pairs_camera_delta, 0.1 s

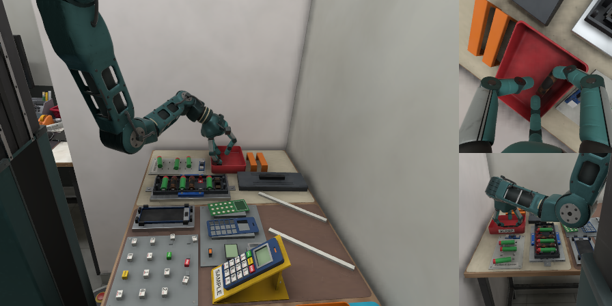R -22 4 986, 29 83 48, -95 31 5, 44, tips 0 -12 145, 35 20 153, -33 19 153. Base. Camera 496, 5 -88 -46

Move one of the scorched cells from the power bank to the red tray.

position x=+0 y=+4 z=+1 rotation rx=+0.1 ry=+0.0 rz=+0.0 grip=-15 thumb thumb_x=+0 thumb_y=+0 thumb_z=+0 index index_x=-32 index_y=-19 index_z=-14 middle middle_x=+32 middle_y=-19 middle_z=-15 | base forward=+0 left=+0 turn_left=+0.0
